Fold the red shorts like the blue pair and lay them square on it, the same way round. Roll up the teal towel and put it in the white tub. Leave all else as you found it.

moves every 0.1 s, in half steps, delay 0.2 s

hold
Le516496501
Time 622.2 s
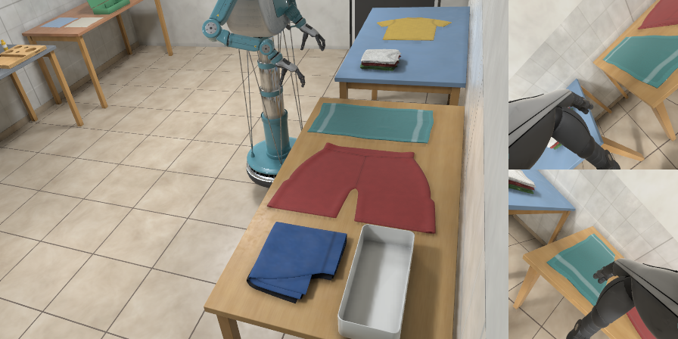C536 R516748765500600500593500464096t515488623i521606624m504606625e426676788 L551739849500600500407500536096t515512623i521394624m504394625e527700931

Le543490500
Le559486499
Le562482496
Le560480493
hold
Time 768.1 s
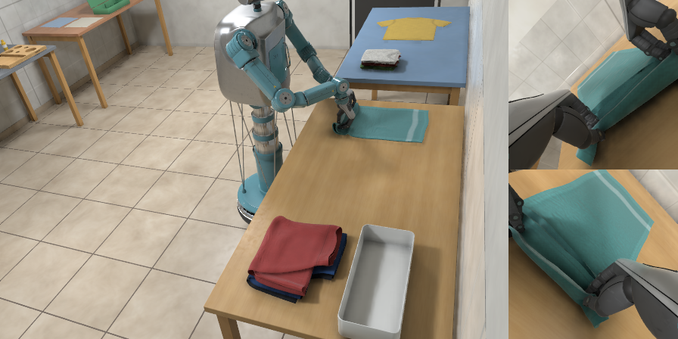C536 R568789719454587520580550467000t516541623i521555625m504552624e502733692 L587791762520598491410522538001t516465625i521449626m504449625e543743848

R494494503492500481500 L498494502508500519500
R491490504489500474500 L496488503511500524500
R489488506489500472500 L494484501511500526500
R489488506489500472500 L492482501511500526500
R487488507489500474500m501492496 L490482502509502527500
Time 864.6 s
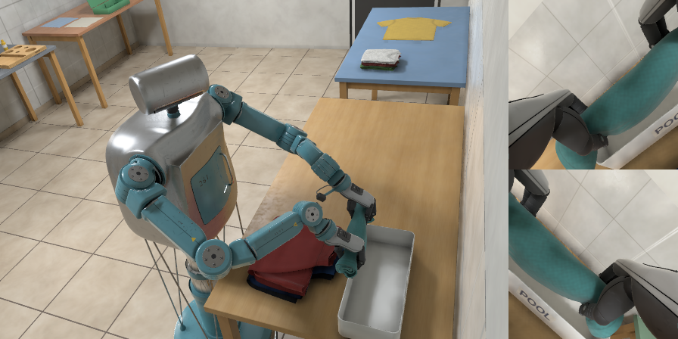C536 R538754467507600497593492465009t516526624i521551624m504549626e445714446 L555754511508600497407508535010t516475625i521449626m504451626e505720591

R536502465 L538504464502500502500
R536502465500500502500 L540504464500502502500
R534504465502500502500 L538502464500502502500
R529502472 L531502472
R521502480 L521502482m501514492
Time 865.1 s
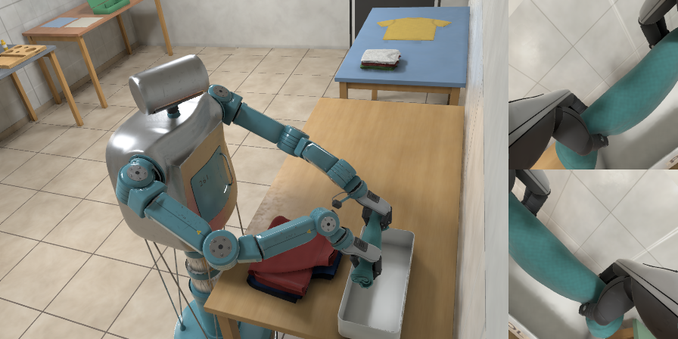C536 R548755458505600498593494465009t516526624i521551624m504549626e450710450 L565755501506600498407506536010t516475625i521449626m504451626e506714578

L511500492500500500500
R502500498
hold
hold
hold
hold
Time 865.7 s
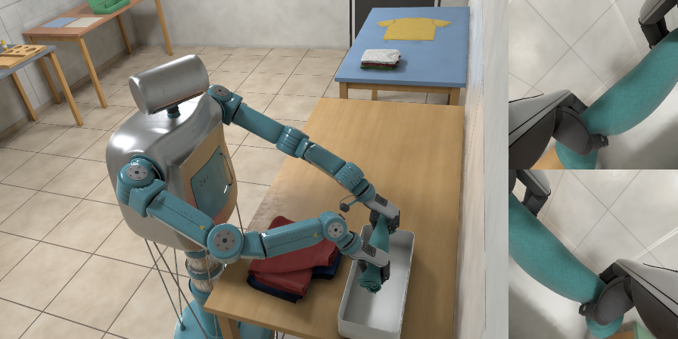C536 R551755455506600498593494464009t516526624i521551624m504549626e453707453 L569755497505600498407506536010t516476625i521449626m504451626e505710570

hold
R500504500 L500504500
R500518500500500502500e501530508 L500518500e495528493
R500536500e503560514 L500536500500500502500e490558490
R500554498e501578514 L500552500e490574488
R502556498e501576514 L502556500e490572488
R500548500e502570512 L498550500e492566491
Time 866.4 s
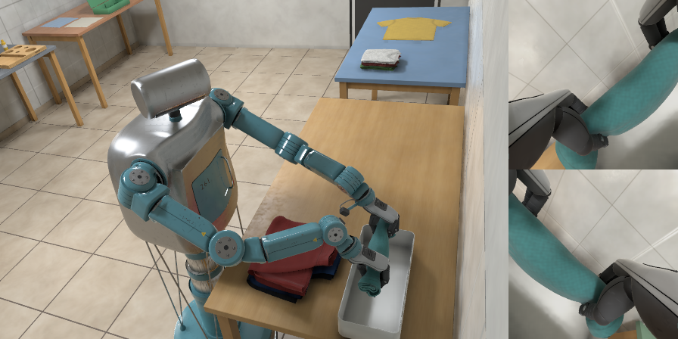C536 R551761455505600498593495464009t516526624i521551624m504549626e453713454 L569761497505600498407505536010t516476625i521450626m504451626e504716569

R500538500e501562508 L498540500e495562493
R500532500e503562507 L500532502t503460484e494560491
R500524500e503562507 L500524500e496558489
Re504540509 L500508500e494538489
R500498498
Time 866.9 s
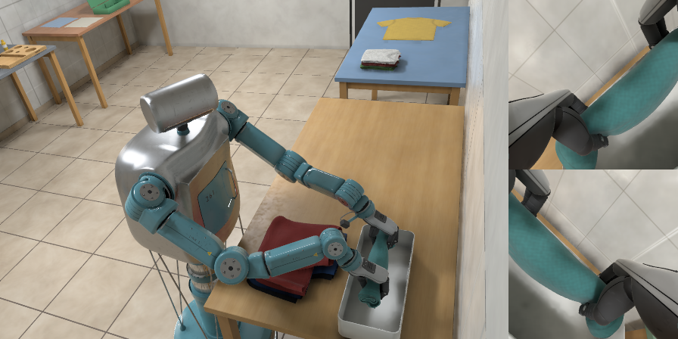C536 R551773455505600499593495464009t516526624i521551624m504549626e454732457 L568773498505600498407505536010t516476625i521450626m504451626e502734567

hold
hold
hold
hold
hold
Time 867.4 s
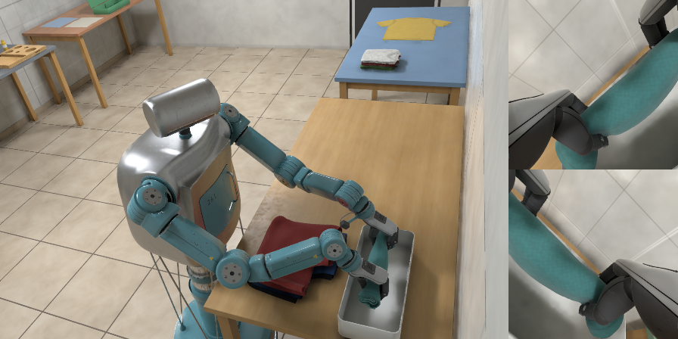C536 R551773455505600498593495464009t516526624i521551624m504549626e454737458 L569773497505600498407505536010t516476625i521450626m504451626e501738566

hold
R500506500 L500506502
R500514500 L500514502e503498506
R498524500500502502500 L500524502e507496507
R498528500 L502528502502500502500e505496503
R500532500500500502500 L502532502
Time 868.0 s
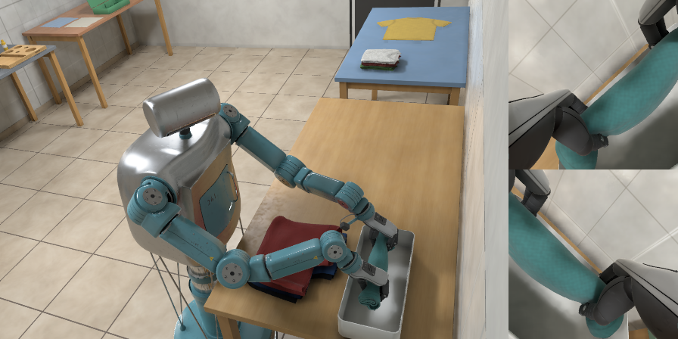C536 R551775455505600498593495464009t516526624i521551624m504549626e454737459 L568775497505600498407505536010t516476625i521450626m504451626e501739566

R502532498500500502500 L500532500501498504500
R500532498500500502500 L500532500
R500532498501500504500 L500532500500500502500
R500532500 L500532500e504498499
R500530500 L500532502502500502500e506492501
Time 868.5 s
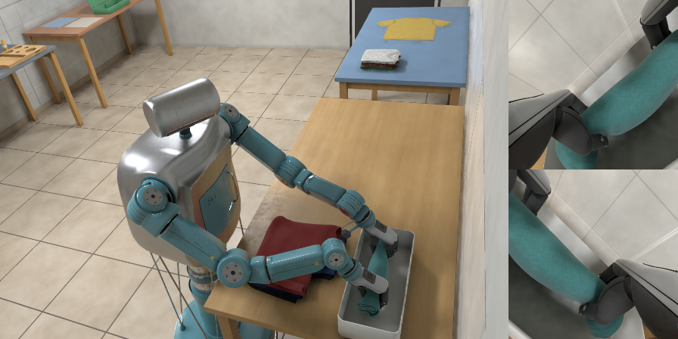C536 R551783455503600499593496464009t516526624i521551624m504549626e454738460 L569783498503600499407503535010t516476625i521450626m504451626e501739566

R500524500 L500524502e506492499
R500516498502500502500 L500518502500500502500e501496496
R498510498 Le502500498
hold
hold
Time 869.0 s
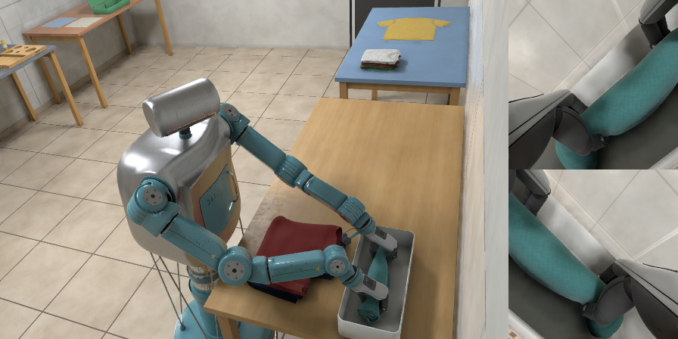C536 R551790455502600500593498464009t516526624i520551624m504549626e455738462 L569790498502600499407502536010t516476625i521450626m504451626e501738565

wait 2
Rt503533488i499484492m501490494 Lt503463487i497520490m501510494
Rt501518495i500499498m500504498 Lt501479494i499500499m500496498
Rt499499500i501518501m500523502 Lt499499499i500484501m499481499
Rt499492500i500519501m502523500 Lt498506499i500477499m498478500
Rt499490500i500521500m502519498 Lt498509500i499480498m499483498
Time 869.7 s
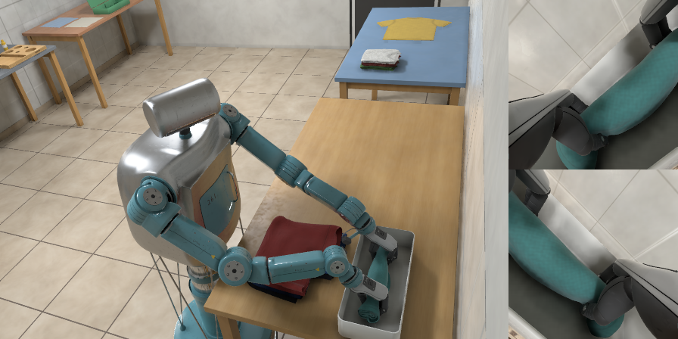C536 R551790455502600500593498464010t516526624i521552624m502550626e454739462 L569790498502600499407502536012t517475625i522448626m506449626e501738566

Rt499490500i500515499m502515497 Lt499509500i499484497m500487499
Rt500494500i500509499m501507499 Li499494499m500495499
Rt500499500i500500501m500501501 L500500498t500501500i500500501
Rt500505500i500500501m499501501 Lt500498500i500503501
Rt501514499i500494500m499499500 Lt501492499i500501500
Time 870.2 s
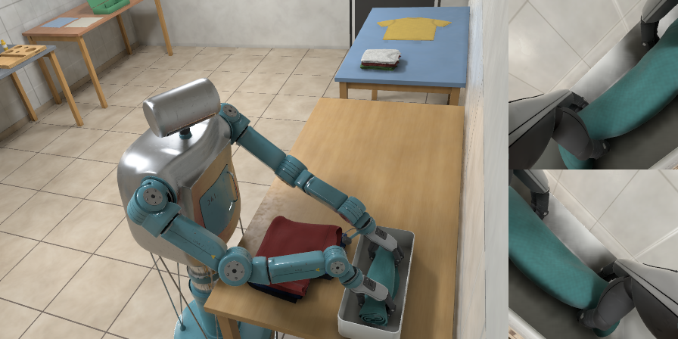C536 R551790454501600500593499464048t515516624i521579624m505579624e455739462 L569790498502600500407502536046t515484624i521421624m504424625e501738566

Rt502523496i500488498m500496499 Lt501487499i500504500m500502500
Rt502526493i500484497m500493498 Lt501482497i500507499m500504499
Rt501516496i500490498m500493499 Lt501487498
Rt500504500i500496500m500496500 Lt500494499m500504500
Rt499497502i500500501 Lt499500501i500501500
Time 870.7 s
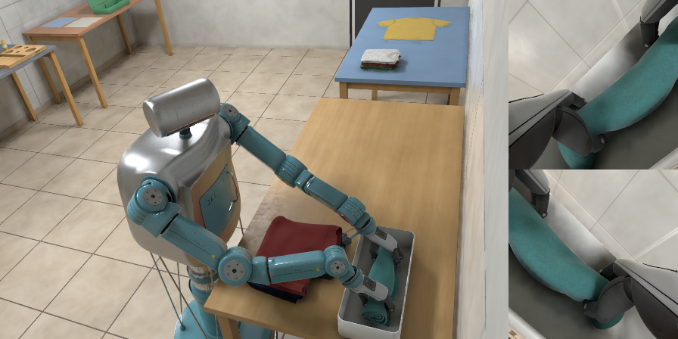C536 R551790455501600500593498464022t517535621i521569624m504575624e455739462 L569790498502600500407502536032t516472623i521426625m504426625e501738565

Rt499496502i500500501m500499501 Lt499503501
Rt499496501
Rt499497501i499500500
Rt499497501 Lt500501500i500500501
Ri500501500 Lt500501501
Rt500498501 Lt500502500i500499500
hold
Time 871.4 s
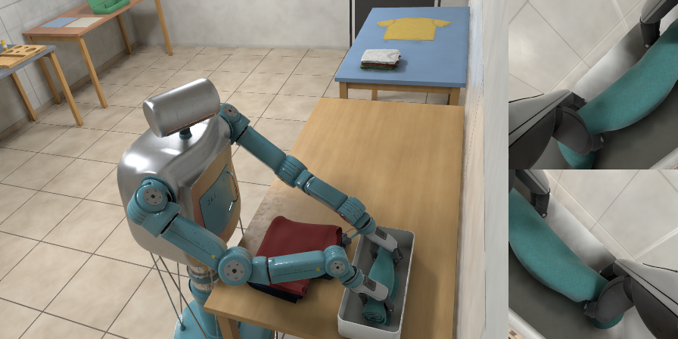C536 R551790455501600500593498464023t515532623i520569625m504571625e455739462 L569790498502600500407502536028t515471624i521428625m504429625e501738565

Ri500501500
Rt500499500
hold
R502500500m500501500 Lt500500501m500500501
R504500499t500493501i500505501m500506501 L504500499t500506501i500496501m500495501
R506500499t500481501i500514501m500514501 L506500499t500516501i500488501m500486501
R508500499500500502500t500474500i500519500m500519500 L506500497500500502500t500522500i500483500m500481500
R508500499501500504500t500479499i500516499 L506500497501500504500t500519500i500486500m500484500
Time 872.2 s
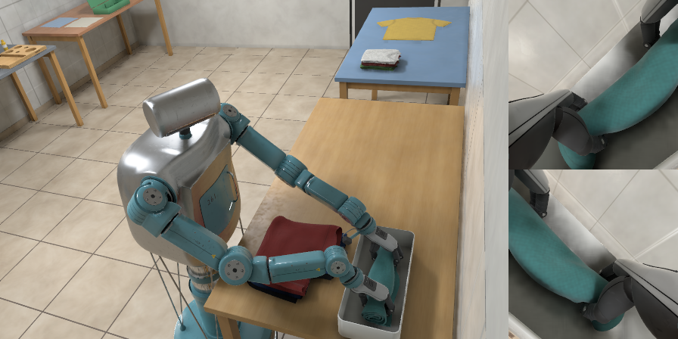C536 R551790454501600500593499464032t515526625i521573626m504574625e455738462 L569790498502600500407502536036t515477624i521425626m504427625e501738565

R506498499m500510499 L506498497i500492499e510482490
R506498497m500504500 L506498497m500495500e511484496
R504496497500500502500t500498500i500501500 L506496499502500502500e509484496
R502494500501500504500 L504494499501500504500m500499500e507484495
R502490500 L502490498e506486499
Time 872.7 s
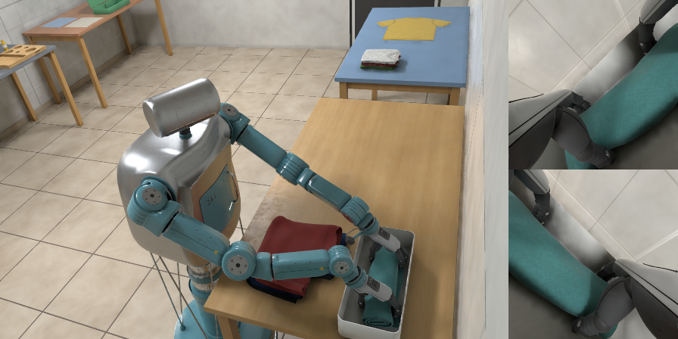C536 R553790454500600500593500464074t515503624i521592625m504592625e458735464 L570790497500600500407500536074t515498625i521409625m504408626e503734563

R502488500m500499500 L500488500e507492503
R498488500 L498486500e505498507
R498484500 L498484500e505500507
R498482500 L498482502e507502507
R498478500 L498480502
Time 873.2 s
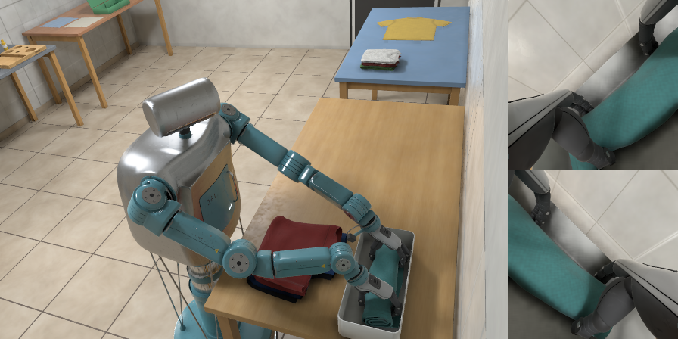C536 R553787454498600500593502464075t515502624i521592625m504592625e459733464 L571787497499600501407498536075t515498625i521409625m504408626e504731563

R496478501500500498500 L496478501500500498500
R496474501499500496500 L496474501
R496472503 L498472500500500498500
R498468502 L500468500
R498464500 L498464502
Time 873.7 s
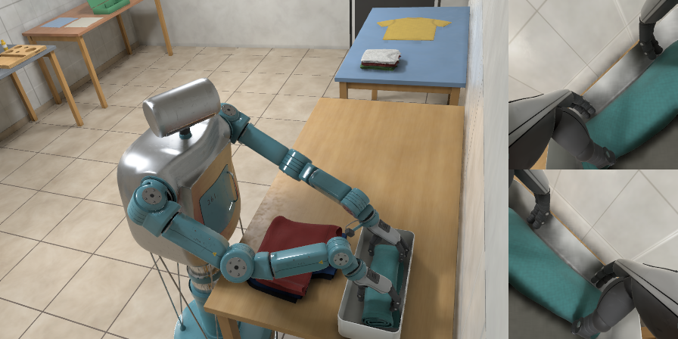C536 R552780454500600500593500464075t515502624i521592625m504592625e457735461 L570781497500600500407500536075t515498625i521409625m504408626e506732566

R498458500 L496460501
R496456501 L496456501
R494454503 L494454501
R493456503 L491454504
R489458504 L489458504
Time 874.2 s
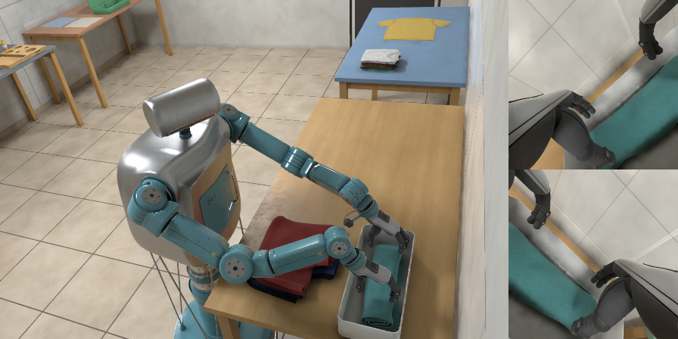C536 R552770454500600500593500464075t515502624i521592625m504592625e457733459 L569770497500600500407500536075t515498625i521409625m504408626e507730568

R485464505 L485464505
R485472505 L485470505
R489484504 L491484504
L496496503
hold
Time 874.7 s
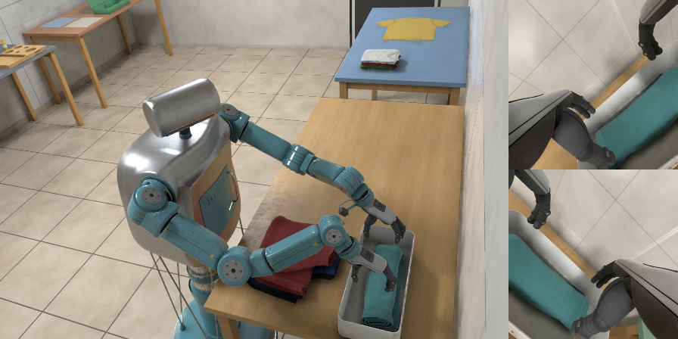C536 R548761456500600500593500464075t515502624i521592625m504592625e456733457 L566760499500600500407500536075t515498625i521409625m504408626e509729570

hold
hold
R496486501t500495500i500505500m500505500 L496486503t500506500i500494501m500494500
R488472500t500491500i500509500m500510500 L489470508t500509500i500490501m500491500
R470458504m500509500 L477458521
R455454509e482502469 L463454531
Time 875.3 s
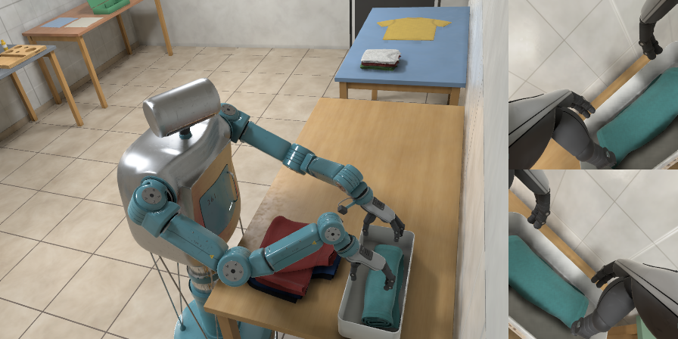C536 R548759456500600500593500464077t515501624i521593625m504592625e456733457 L565760499500600500407500536078t515499625i521407625m504407626e509729571

R446454514e478498461 L456454539e514500542
R444458519500502502500e482500469 L452456539e519490547
R441464521501502504500 L449464542503502504500e514492544
R437470524501502506500 L447470543503502506500e507500535
R435474524503502506500 L445474543503502506500
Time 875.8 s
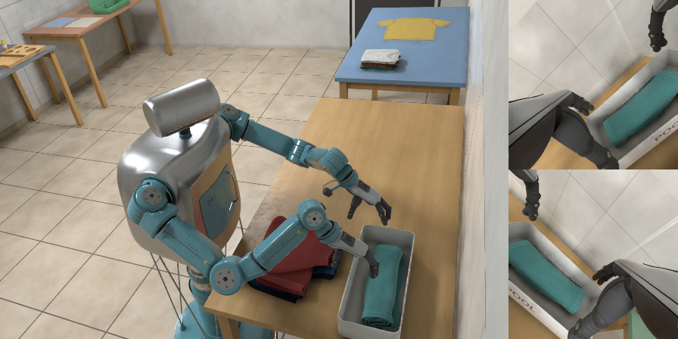C536 R535747459500600500593500463093t515493624i521601625m504601625e452733450 L555747508500600500407500536094t515507624i521399626m504399626e512729580

R433478525 L443476543503502506500
R433478525501502504500 L443480543e502504532
R433480525501502506500e487504486 L441482544501502504500e510490541
R433482525e486488470 L441482544501502504500e515478546
R434482527503500504500e482464446 L441482544503502506500e517470546
